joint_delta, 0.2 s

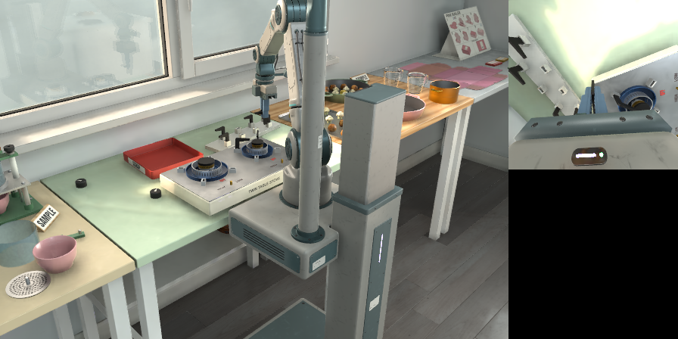R joints 32 22 4 106 -1 53 -100, 475 -230 146, 0 1 -100, -95 31 0, 5. Torso joints 482. Base. Camera -801 1013 795, 66 -61 -44, -69 -73 -1

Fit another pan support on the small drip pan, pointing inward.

R491423484611515464584495 B500500500
